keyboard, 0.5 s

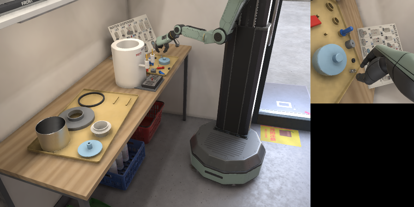R 19 820 1987, -4 86 50, -100 -8 5, 13, tips 20 34 149, 21 79 151, 8 52 89, -13 48 80. Base. Camera 1683, -2 55 83, 100 4 0

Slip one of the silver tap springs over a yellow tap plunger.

> a1 f24
